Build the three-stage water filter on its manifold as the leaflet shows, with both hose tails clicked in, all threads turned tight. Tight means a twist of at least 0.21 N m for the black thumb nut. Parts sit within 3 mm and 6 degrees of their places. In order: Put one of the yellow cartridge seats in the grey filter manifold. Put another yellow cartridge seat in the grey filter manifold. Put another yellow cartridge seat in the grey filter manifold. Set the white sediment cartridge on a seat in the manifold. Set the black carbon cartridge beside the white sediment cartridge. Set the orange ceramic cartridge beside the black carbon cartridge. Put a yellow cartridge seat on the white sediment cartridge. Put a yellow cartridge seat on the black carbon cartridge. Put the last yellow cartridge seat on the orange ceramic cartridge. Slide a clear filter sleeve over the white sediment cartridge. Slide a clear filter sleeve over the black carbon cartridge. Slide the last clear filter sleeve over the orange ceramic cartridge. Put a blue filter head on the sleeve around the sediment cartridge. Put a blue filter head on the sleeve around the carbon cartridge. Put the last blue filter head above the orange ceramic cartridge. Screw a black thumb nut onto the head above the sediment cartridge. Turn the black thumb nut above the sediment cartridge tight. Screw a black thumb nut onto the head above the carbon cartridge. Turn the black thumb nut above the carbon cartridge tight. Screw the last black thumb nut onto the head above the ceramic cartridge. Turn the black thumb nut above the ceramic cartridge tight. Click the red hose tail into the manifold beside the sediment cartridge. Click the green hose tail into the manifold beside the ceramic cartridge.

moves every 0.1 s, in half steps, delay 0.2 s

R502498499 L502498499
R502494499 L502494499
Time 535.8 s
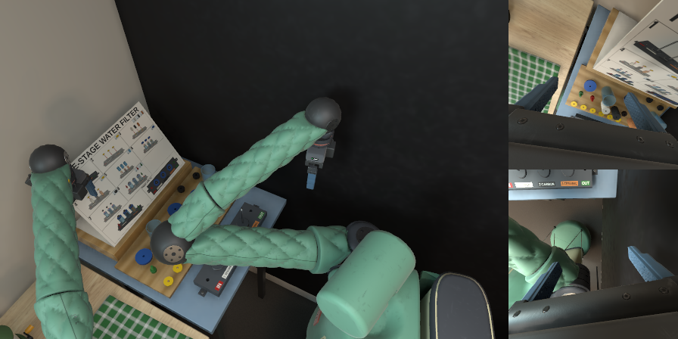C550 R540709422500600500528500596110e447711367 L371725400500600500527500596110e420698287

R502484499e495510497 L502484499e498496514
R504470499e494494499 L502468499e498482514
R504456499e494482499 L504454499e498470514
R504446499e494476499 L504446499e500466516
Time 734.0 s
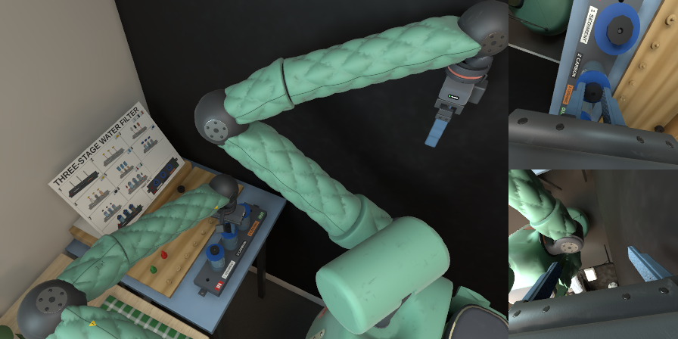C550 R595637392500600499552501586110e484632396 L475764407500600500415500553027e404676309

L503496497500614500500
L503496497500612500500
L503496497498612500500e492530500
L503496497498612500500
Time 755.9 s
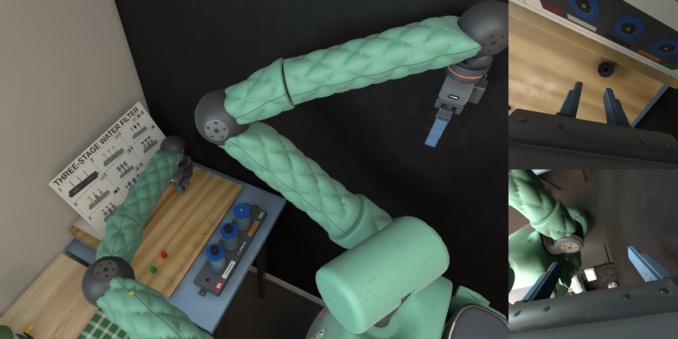C550 R595637392500600499552501586110e484632396 L427781464500600499528501596036e415707339

L489506510
hold
hold
hold
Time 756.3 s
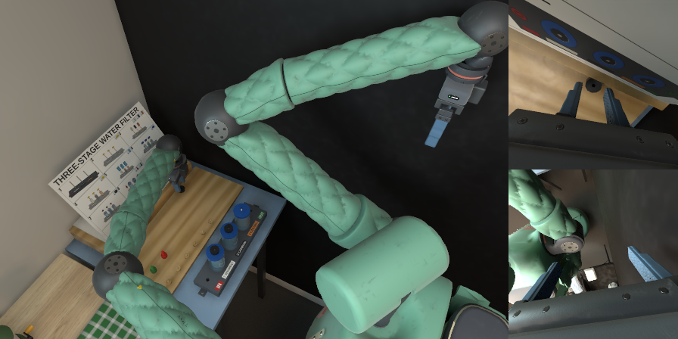C550 R595637392500600499552501586110e484632396 L424783467500600500525500597036e417709341

L500500498500506500500
L500502498500514500500
L501506496500520500500
L501506496502520500500
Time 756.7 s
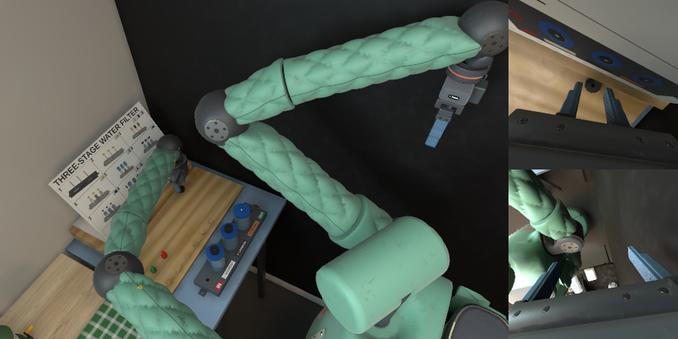C550 R595637392500600499552501586110e484632396 L424784467500600500529500596036e417710342

L501512496502518500500
L501518496500514500500
L503522497500508500500
L502518499
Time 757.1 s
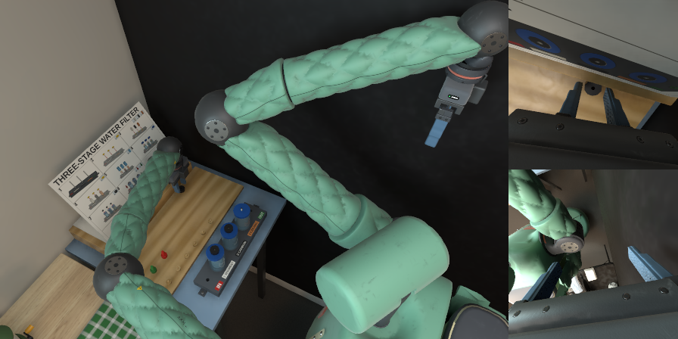C550 R595637392500600499552501586110e484632396 L424787467500600500541500591036e417712341

L500508498
hold
hold
hold
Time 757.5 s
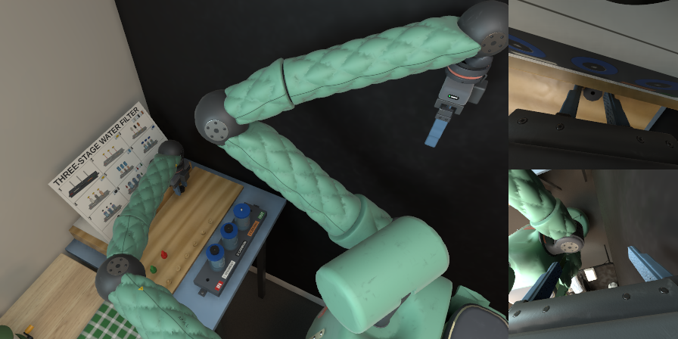C550 R595637392500600499552501586110e484632396 L424790467500600501542500591036e417713342

L500496498500500500487
hold
hold
hold
L503490495500498500500
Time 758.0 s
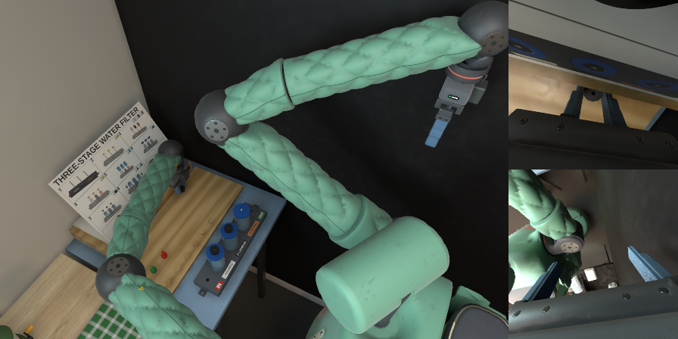C550 R595637392500600499552501586110e484632396 L424790467500600500542500591029e417713342

L508480492500492500493
L518470486500484500500
L531466477500476500504
L541464469500468500500
L548462465500462500500
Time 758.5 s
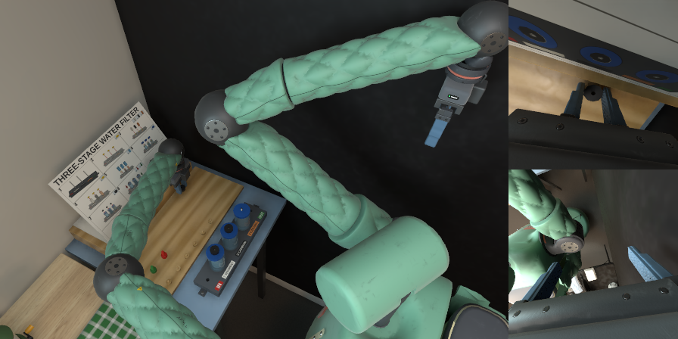C550 R595637392500600499552501586110e484632396 L426786466500600500535500594029e416710340

L553462464500460500500
L553464462500458500500
L554466460500458498500e491476485
L553464462500458498500
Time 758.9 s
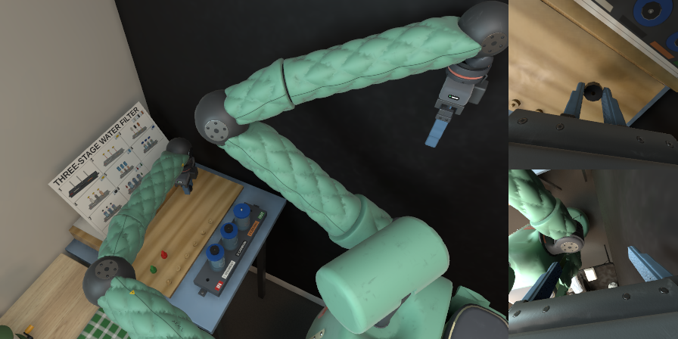C550 R595637392500600499552501586110e484632396 L436779459499600500509500600029e413704335

L556466461500458500500
L556468461498458500500
L556468461498458500500
L556468461500460498500
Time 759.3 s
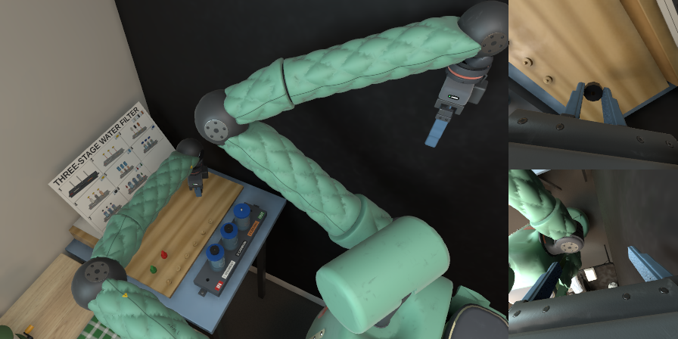C550 R595637392500600499552501586110e484632396 L447773451499600501478499598029e411697332

L557466461500458500500
L557468461500458500500
L557470461500458500500
L556470459500458498500
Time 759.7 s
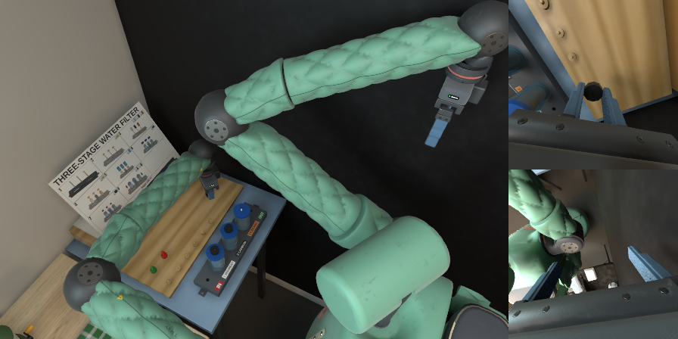C550 R595637392500600499552501586110e484632396 L458767444499600500451500587029e411691329

L556472459500458498500
L556474459500458500500e505474497
L558476459498458500500e506474500
L560478460498460500500e506476500
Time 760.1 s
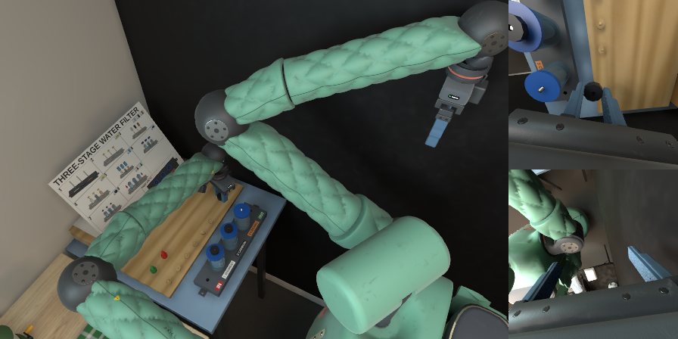C550 R595637392500600499552501586110e484632396 L470762436499600500427499569029e411684327

L553484462500462500500e504482499
L548492467500468500500e504488501
L536500474500474498500
L521506483500482500500
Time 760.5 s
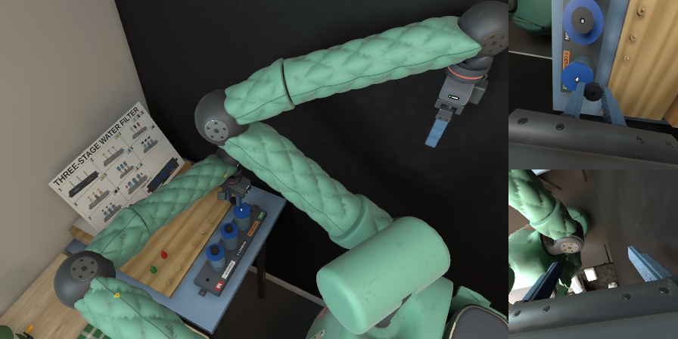C550 R595637392500600499552501586110e483632396 L481758429499600500411499546029e412679327

L509506490500490500500
hold
hold
hold
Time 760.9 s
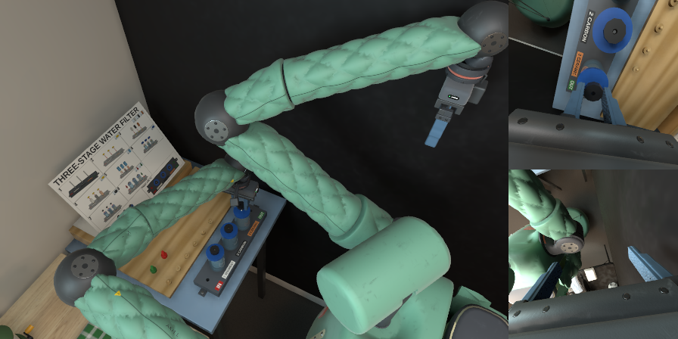C550 R595637392500600499552501586110e483632396 L485760426500600500407500536029e413678327

hold
L500500498
L500502498
L501506496
L501506496
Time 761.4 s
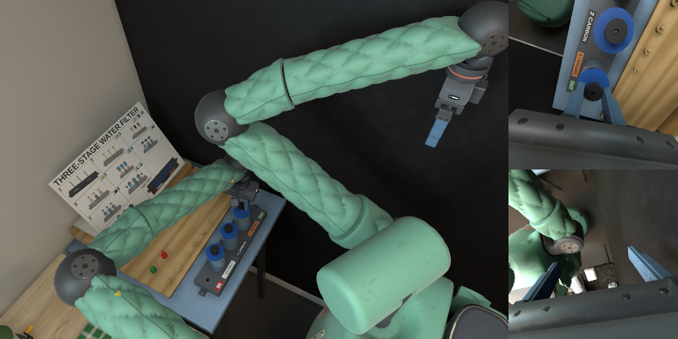C550 R595637392500600499552501586110e483632396 L485760426500600499407500536029e413679328

L501506496
L500508498
L500508498
L500508498
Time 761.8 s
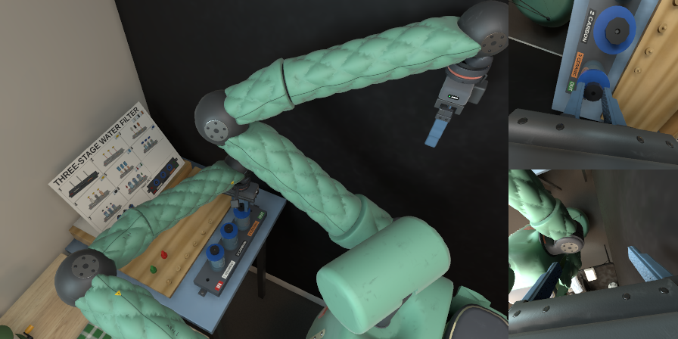C550 R595637392500600499552501586110e483632396 L485762426500600500407500536029e412680328

L501504496
hold
hold
L501502496500544500500
L501500496500590500500
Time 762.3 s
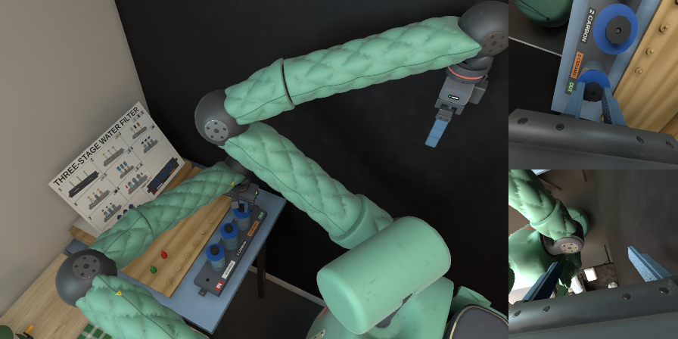C550 R595637392500600499552501586110e483632396 L485763426500600500407500536029e412680328

L501498496500616500500e490536499
L501498496500616500500
L501498496500618500500
L500496498500616498500
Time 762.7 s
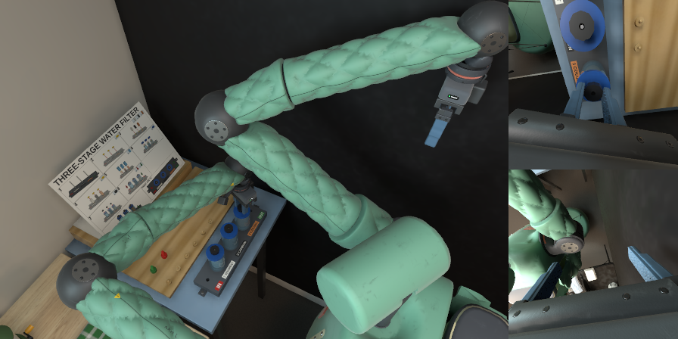C550 R595637392500600499552501586110e483632396 L485763426499600500453500588029e411685328

L500496498500618498500e492530498
L500496498500616500500
L500496498500616500500
L500496498500616500500
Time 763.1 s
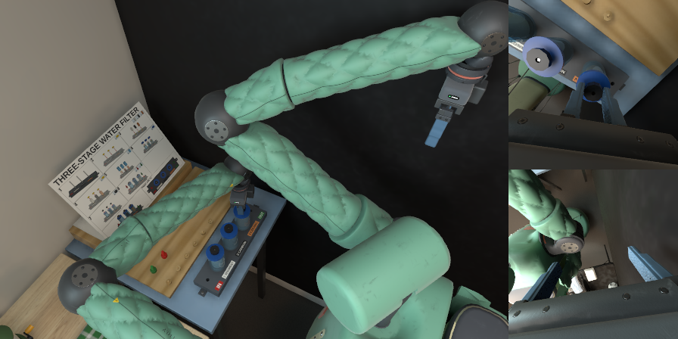C550 R595637392500600499552501586110e483632396 L485763426500600500533500594029e410690328

L500496498502614500500
L502496499502618500500e494526499
L502496499500616500500
L502496499500618500500
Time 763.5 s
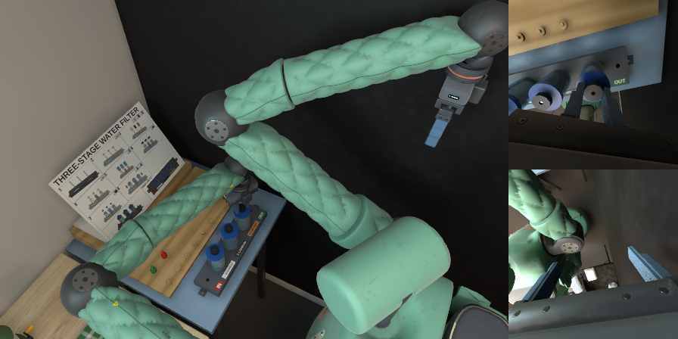C550 R595637392500600499552501586110e483632396 L485763426500600500591500541029e409695327

L502496499500616500500e498524501
L502496499500608498500
L502496499500572498500
L502496499500530500500
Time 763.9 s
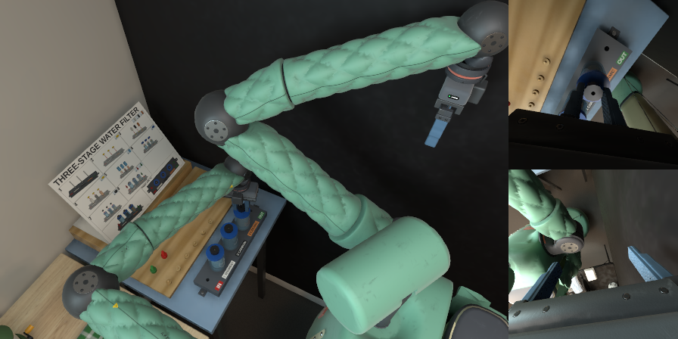C550 R595637392500600499552501586110e484632396 L485763426500600500593500462029e408698328

hold
hold
L502496499500500500510
hold
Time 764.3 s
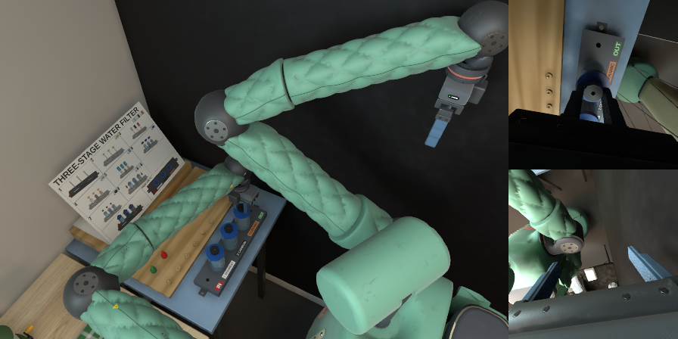C550 R595637392500600499552501586110e484632396 L485763426500600500587500450029e408699328

hold
hold
L501496496502492500500
L501496496502456500500
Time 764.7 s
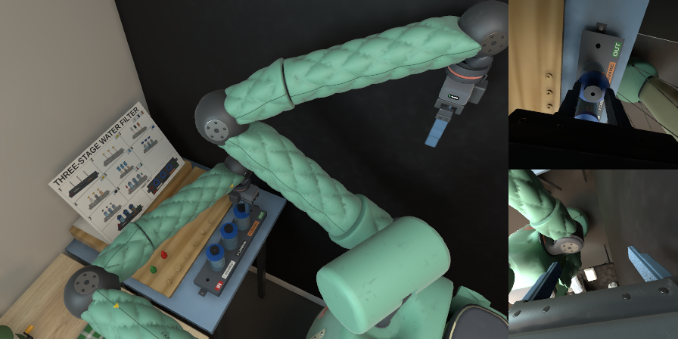C550 R595637392500600499552501586110e484632396 L485763427500600499587500450039e408699328

L501498496500416500500e497492495
L501498496500394498500
L500496498500388500500
L501498496500388500500
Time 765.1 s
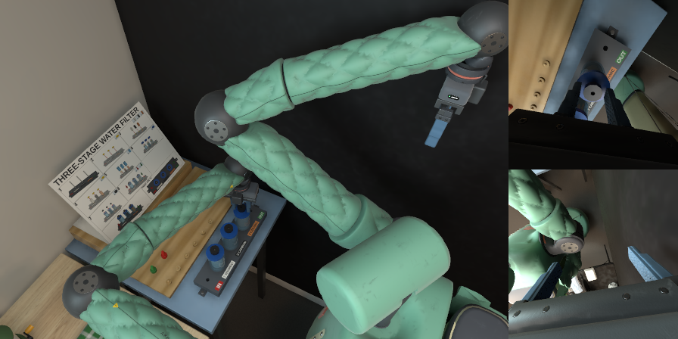C550 R595637392500600499552501586110e483632396 L485763426500600500600500497039e408697328

L501498496500388500500e502484499
L501498496500390500500
L500496498500388500500
L500496498500388500500
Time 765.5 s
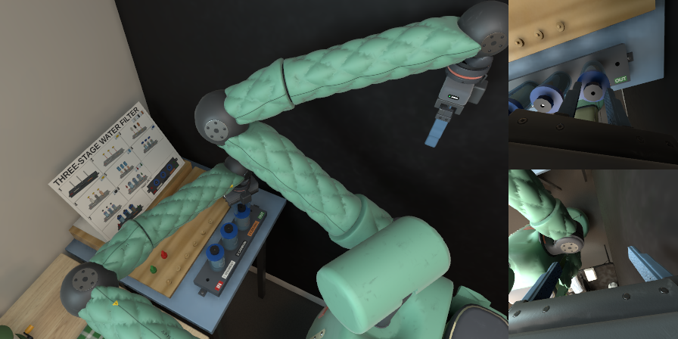C550 R595637392500600499552501586110e484633396 L485763426500600500573500568039e409693328

L500496498502390500500
L501496496502388500500
L501496496500388500500e504484501
L501498496500388500500
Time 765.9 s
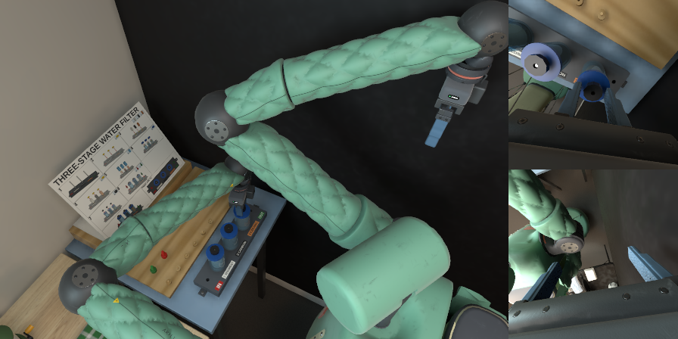C550 R595637392500600499552501586110e484632396 L485763426500600500504500600039e410689328

L500498498500390500500
L500498498500390500500e506482501
L500496498500388500500
L501496496502386500500
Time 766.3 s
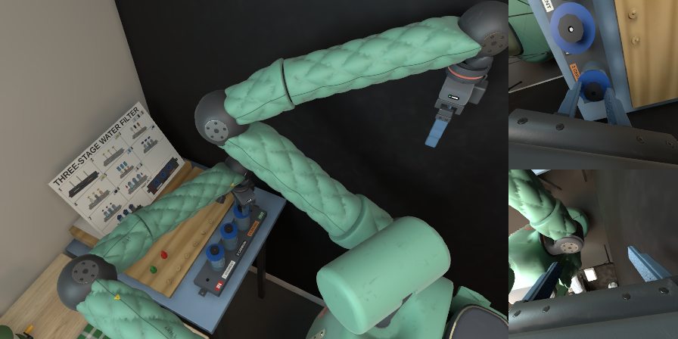C550 R595637392500600499552501586110e483632396 L485763426500600500432500574039e411684328

L501496496502388500500
L501496496500392500500e508478502
L500496498500390500500
L500496498500388500500
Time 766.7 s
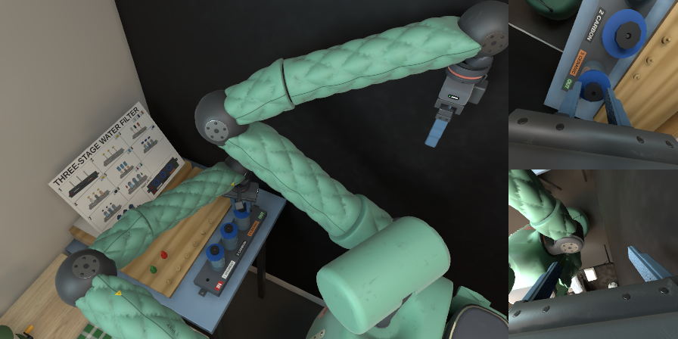C550 R595637392500600499552501586110e483632396 L485763426500600500400500504039e413678328

L503498497500388500500e512474503
L501498496500388500500
L501496496500388500500
L500496498500390500500
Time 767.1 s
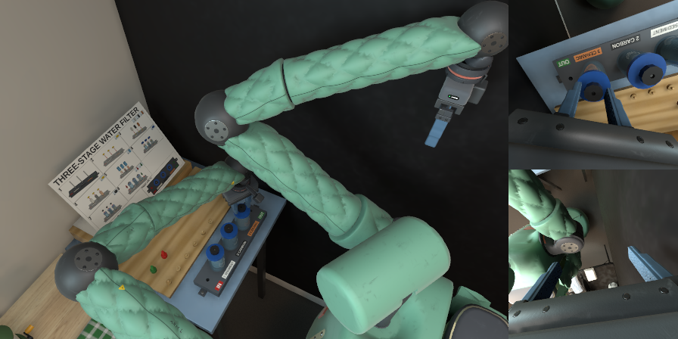C550 R595637392500600499552501586110e483632396 L485763426500600500427500431039e416671328

L500496498500388500500e519464505
L500496498500390500500
L501496496500396500500
L501498496500434500500
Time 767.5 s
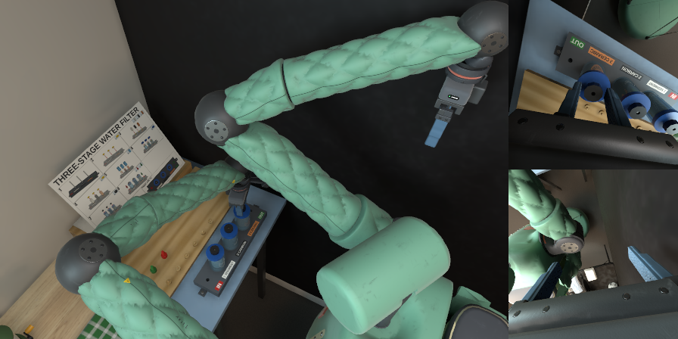C550 R595637392500600499552501586110e483632396 L485763426500600500497500400039e420662329

L501496496500472500500
hold
hold
L500498498500502500484
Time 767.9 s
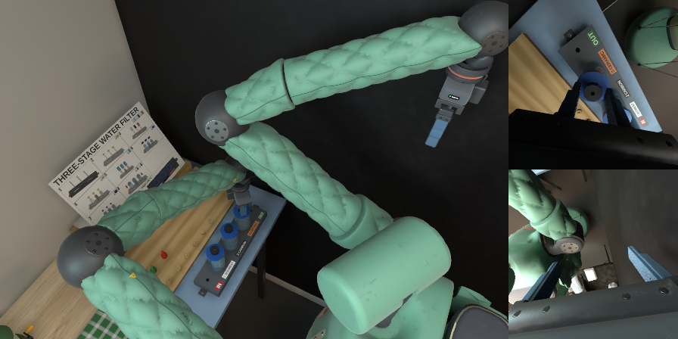C550 R595637392500600499552501586110e483633396 L485763426501600500527500404039e422659329

hold
hold
hold
L503496497500506500500
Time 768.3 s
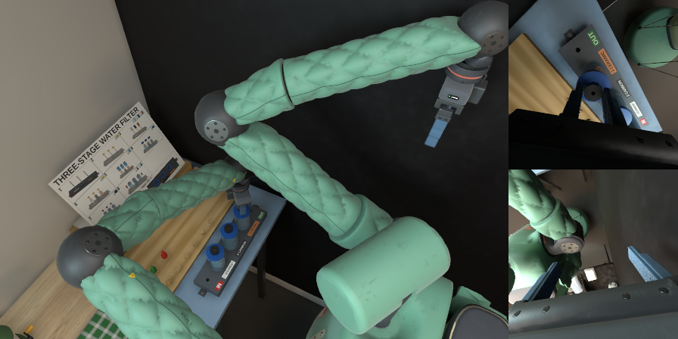C550 R595637392500600499552501586110e483632396 L485763426501600500526499404029e422659329

L503498497502542500500
L502498499502584500493
L500498498500608500504
L500498498500610500500
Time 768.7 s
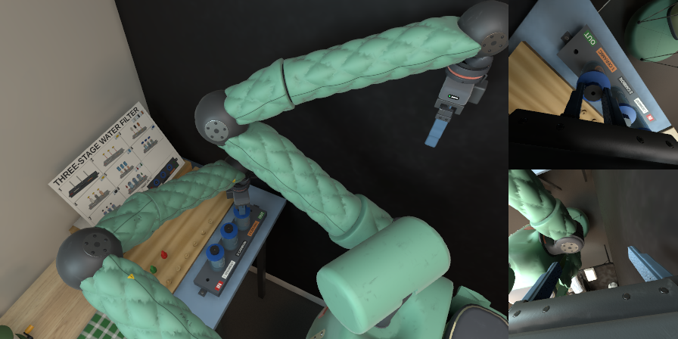C550 R595637392500600499552501586110e483632396 L485763426500600500498500400029e420662329

L502498499500612500500
L502498499500606500500
L502498499500582500500
L502498499500556500500e490524499
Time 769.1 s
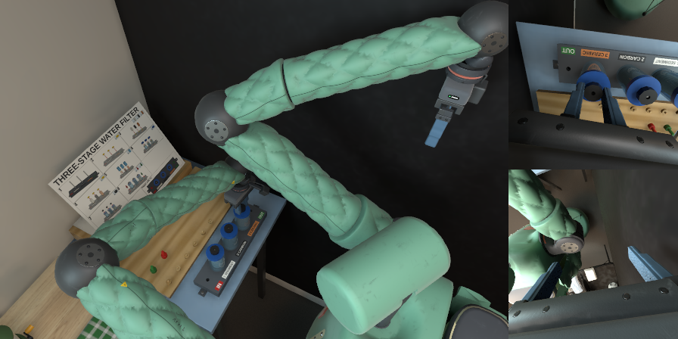C550 R595637392500600499552501586110e484632396 L485763426500600500429500429029e416671328

L502498499500542500500
L502498499500536500500
L502498499500536500500
L500498498500542500500
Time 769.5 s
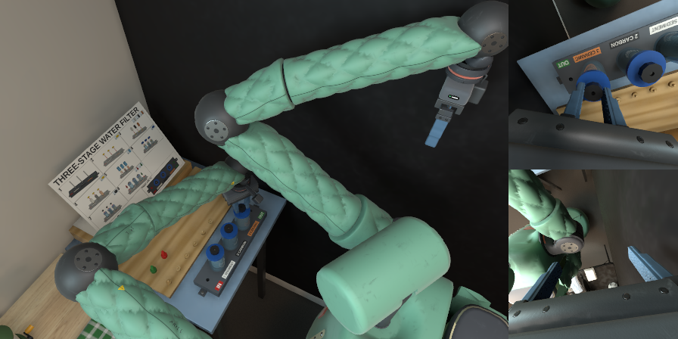C550 R595637392500600499552501586110e484632396 L485763426500600500410500457029e415674328

L500498498500566500500
L502498499500594500500
L502498499500606498500e488536499
L502498499500612498500
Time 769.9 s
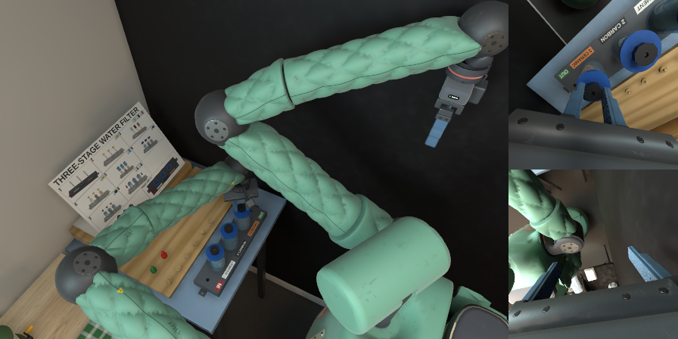C550 R595637392500600499552501586110e484632396 L485763426500600499400500500029e413678328

L502498499500610498500
L502498499500610498500
L502498499500610498500
L502498499500612498500e490532498
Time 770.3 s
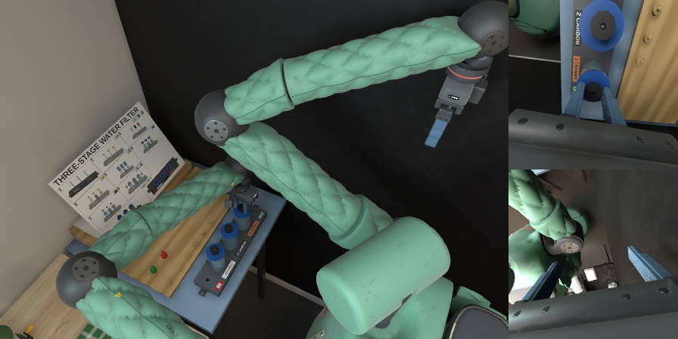C550 R595637392500600499552501586110e484632396 L485763426500600500428500570029e411684328

L502498499500612498500
L502498499500610500500
L502498499500610500500
L502498499500612500500
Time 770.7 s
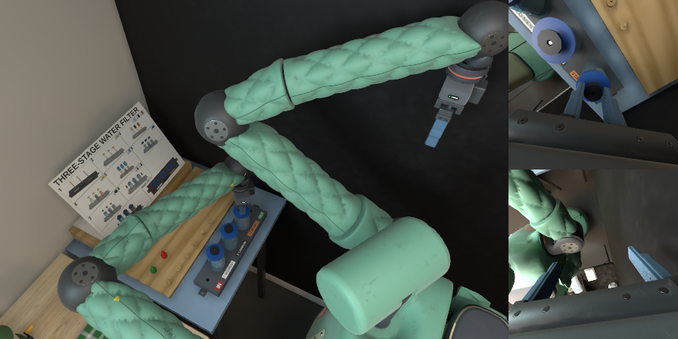C550 R595637392500600499552501586110e484632396 L485763426500600500498500600029e410689328

L502498499500610498500
L502498499500610500500e494526499
L502498499500612500500
L502498499500610500500
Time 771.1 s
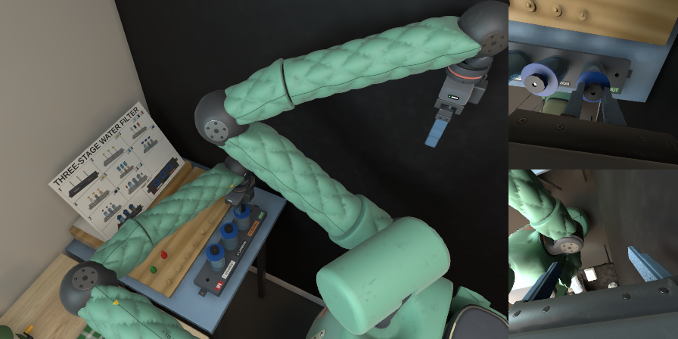C550 R595637392500600499552501586110e484632396 L485763426500600500569500572029e409693328

L502498499500612500500
L502498499500612500500e498522501
L502498499500610500500
L502498499500604500500
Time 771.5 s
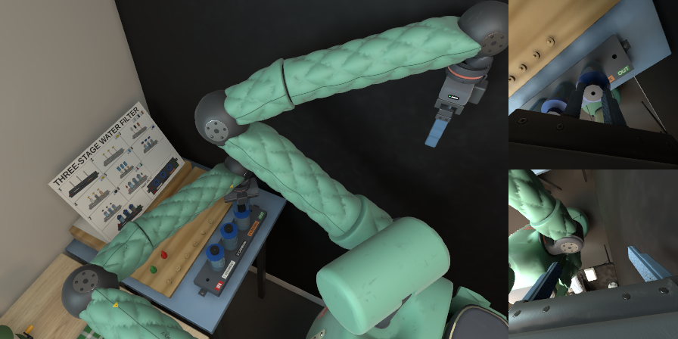C550 R595637392500600499552501586110e484632396 L485763426500600500600500503029e409697328

L502498499500568500500
hold
hold
hold
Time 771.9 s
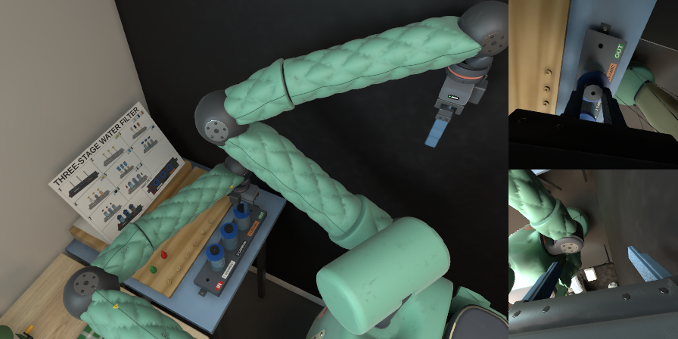C550 R595637392500600499552501586110e484632396 L485763426500600500589500455029e408699328

L501498496
hold
hold
hold
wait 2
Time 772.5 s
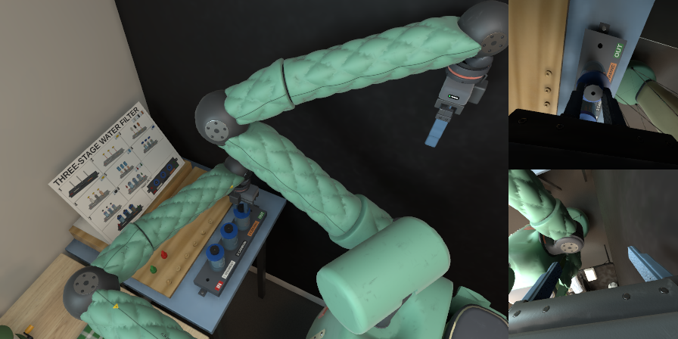C550 R595637392500600499552501586110e484632396 L485763426500600500589500455029e408699328

hold
hold
L501496496500500500510
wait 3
L500498498500490500500
L500498498500452500500
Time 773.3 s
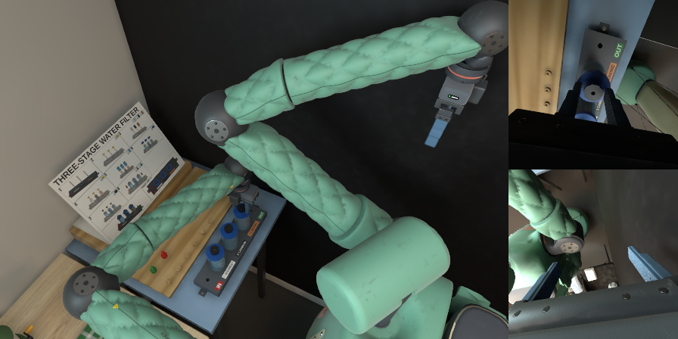C550 R595637392500600499552501586110e484632396 L485763426500600500589500455039e408699328

L502498499500414500500
L502496499500392500500
L502496499500392500500
L501496496500390500500e500488498
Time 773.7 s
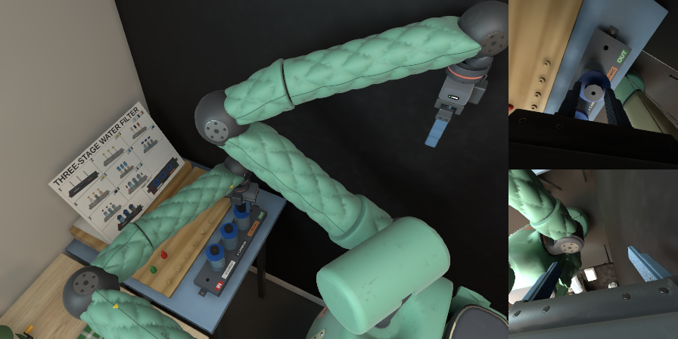C550 R595637392500600499552501586110e484632396 L485764426500600500600500495039e409698328

L501498496502388500500
L501498496502390500500
L500498498500388500500
L500496498500390500500e500488498
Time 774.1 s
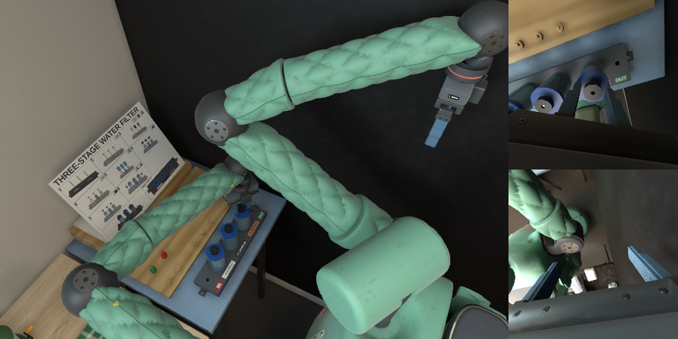C550 R595637392500600499552501586110e484632396 L485764426500600500575500566039e409694328

L500496498500390500500
L501496496500390500500
L501498496502388500500e502484499
L500496498502388500500
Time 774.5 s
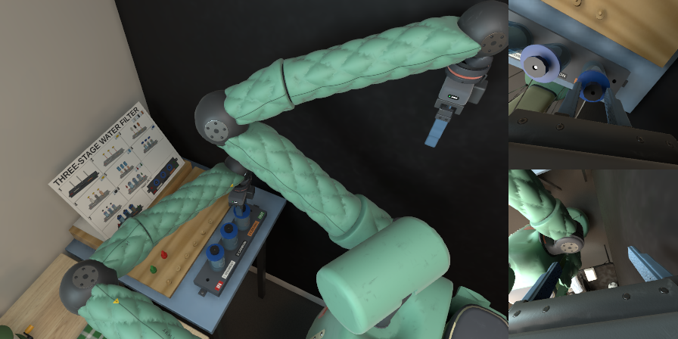C550 R595637392500600499552501586110e484632396 L485764426500600499507501600039e410690328

L500496498500390500500
L501498496500390500500e506482501
L501498496500388500500
L500496498502390500500
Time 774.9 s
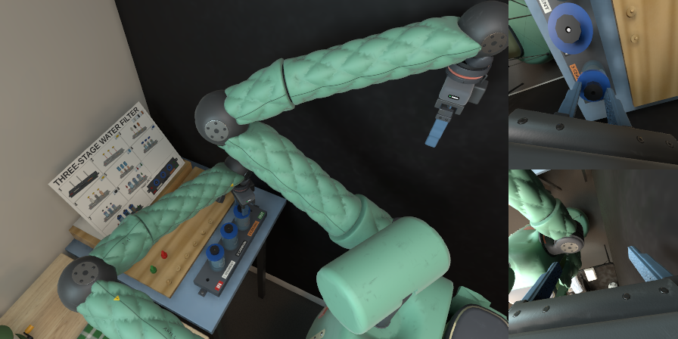C550 R595637392500600499552501586110e484632396 L485764426500600499433500575039e411685328

L500496498500388500500
L501496496500388500500e508476502
L501496496500388500500
L500496498502388500500
